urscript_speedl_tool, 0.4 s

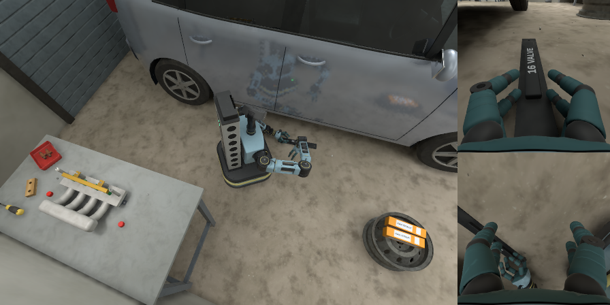R 475 1773 915, 0 100 0, -82 0 -57, 112, tips 18 -64 132, 19 64 131, -19 64 131, -19 -64 132. L 449 1915 1149, 89 33 -32, -34 0 -94, 42, tips 18 29 131, 19 -29 131, -19 -29 131, -19 29 131. Base. Camera 1950, -6 88 47, 100 6 0

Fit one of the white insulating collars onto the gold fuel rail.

speedl(in_tool([0.009, 0.008, 0.011, 0.00, 0.00, -0.21]), a=5) # right
rq_move(80) # right
set_thumb([0.000, 0.032, -0.002]) # right
set_index([0.000, -0.030, -0.002]) # right
set_middle([0.000, -0.032, -0.002]) # right
set_ring([0.000, 0.030, -0.002]) # right
speedl(in_tool([0.047, 0.006, -0.018, -0.04, -0.11, 0.03]), a=5) # left
rq_move(160) # left
set_thumb([0.000, 0.000, 0.000]) # left
set_index([0.000, 0.000, 0.000]) # left
set_middle([0.000, 0.000, 0.000]) # left
set_ring([0.000, 0.000, 0.000]) # left
set_base([0.000, 0.000, 0.000])
